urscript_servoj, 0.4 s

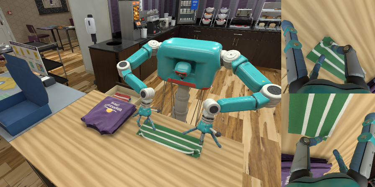R joints 69 32 -77 88 -119 76 -92, 511 -106 891, 25 -1 -97, 93 -27 25, 43, tips 0 -28 123, 96 0 108, 0 28 123, -95 0 110. L joints 57 56 -68 107 -121 75 68, 481 250 904, 27 0 -96, 96 6 27, 26, tips 0 20 123, 94 0 110, 0 -20 123, -96 0 109. Torso joints 510. Base. Camera 1112 254 1590, -71 -44 -55, -51 86 -2
servoj([1.2089, 0.5590, -1.3397, 1.5399, -2.0836, 1.3264, -1.6018]) # right
rq_move(168) # right
set_thumb([0.000, -0.028, 0.123]) # right
set_index([0.096, 0.000, 0.108]) # right
set_middle([0.000, 0.028, 0.123]) # right
set_ring([-0.095, 0.000, 0.110]) # right
servoj([0.9948, 0.9783, -1.1822, 1.8689, -2.1111, 1.3049, 1.1857]) # left
rq_move(202) # left
set_thumb([0.000, 0.020, 0.123]) # left
set_index([0.094, 0.000, 0.110]) # left
set_middle([0.000, -0.020, 0.123]) # left
set_ring([-0.096, 0.000, 0.109]) # left
set_torso([0.510])
set_base([0.000, 0.000, 0.0000])

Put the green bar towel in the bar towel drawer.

servoj([1.2340, 0.4415, -1.2809, 1.4509, -2.0267, 1.4219, -1.3498]) # right
set_index([0.096, 0.000, 0.109]) # right
set_ring([-0.097, 0.000, 0.109]) # right
servoj([1.0254, 1.0755, -1.1620, 1.9129, -1.9715, 1.3355, 1.1615]) # left
rq_move(201) # left
set_index([0.097, 0.000, 0.108]) # left
set_middle([0.000, -0.020, 0.122]) # left
set_ring([-0.096, 0.000, 0.108]) # left
set_torso([0.508])
